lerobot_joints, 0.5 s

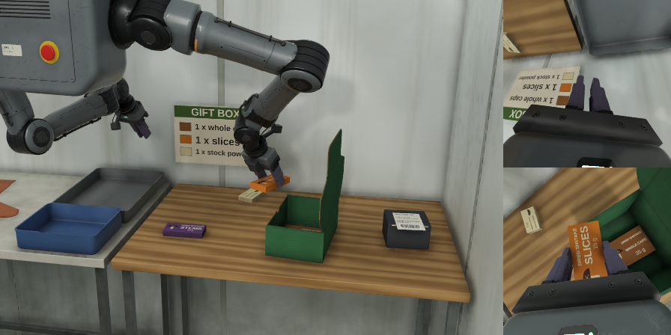R joints 35 74 -77 113 -25 -49 -59, 427 -407 165, 50 -20 -84, -37 -93 0, 56. L joints 9 -9 -14 95 16 -70 -19, 586 89 219, 55 -15 -82, 27 96 0, 15. Torso joints 656. Base. Camera -1180 -846 766, 90 28 -32, 30 -95 1
{"right_j1.pos": 35.5, "right_j2.pos": 74.1, "right_j3.pos": -77.0, "right_j4.pos": 113.3, "right_j5.pos": -25.1, "right_j6.pos": -49.2, "right_j7.pos": -59.0, "right_grip.pos": 60, "left_j1.pos": 8.9, "left_j2.pos": -9.0, "left_j3.pos": -14.0, "left_j4.pos": 95.1, "left_j5.pos": 15.8, "left_j6.pos": -70.1, "left_j7.pos": -18.7, "left_grip.pos": 16, "t1.pos": 656.1, "forward.pos": 0.0, "left.pos": 0.0, "turn_left.pos": 0.0}

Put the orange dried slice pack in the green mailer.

{"right_j1.pos": 28.5, "right_j2.pos": 85.2, "right_j3.pos": -83.2, "right_j4.pos": 104.5, "right_j5.pos": -1.6, "right_j6.pos": -20.9, "right_j7.pos": -87.6, "right_grip.pos": 56, "left_j1.pos": 9.0, "left_j2.pos": -9.0, "left_j3.pos": -14.0, "left_j4.pos": 95.1, "left_j5.pos": 15.8, "left_j6.pos": -70.1, "left_j7.pos": -18.7, "left_grip.pos": 16, "t1.pos": 656.2, "forward.pos": 0.0, "left.pos": 0.0, "turn_left.pos": 0.0}
